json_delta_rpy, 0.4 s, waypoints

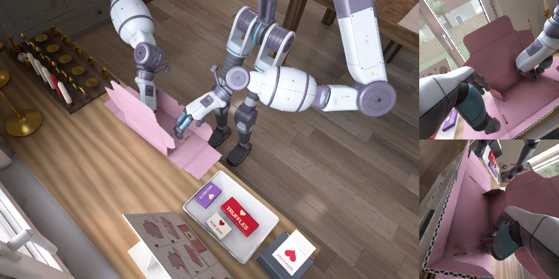R 596 -81 785, 44 -25 -86, 47 88 -2, 0, tips 19 45 153, 28 62 154, 6 64 152. L 516 124 849, 28 -13 -95, -95 7 -29, 80, tips 22 -8 154, 30 -109 154, 6 -108 154. Camera 956 563 1720, -44 -34 -83, -68 73 6

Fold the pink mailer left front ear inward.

{"right": {"position": {"x": -1.2, "y": -3.3, "z": -15.0}, "rotation": {"roll": -0.8, "pitch": 0.8, "yaw": -0.1}, "thumb": {"thumb_x": 5.5, "thumb_y": 23.1, "thumb_z": -8.1}, "index": {"index_x": 0.6, "index_y": -13.3, "index_z": -5.8}, "middle": {"middle_x": 0.3, "middle_y": -2.9, "middle_z": -1.5}}, "left": {"position": {"x": -69.5, "y": 37.4, "z": 2.3}, "rotation": {"roll": 3.7, "pitch": -8.5, "yaw": 0.1}, "thumb": {"thumb_x": 0.1, "thumb_y": 0.4, "thumb_z": 0.0}, "index": {"index_x": 0.0, "index_y": 0.3, "index_z": 0.0}, "middle": {"middle_x": 0.6, "middle_y": -0.5, "middle_z": 0.0}}}
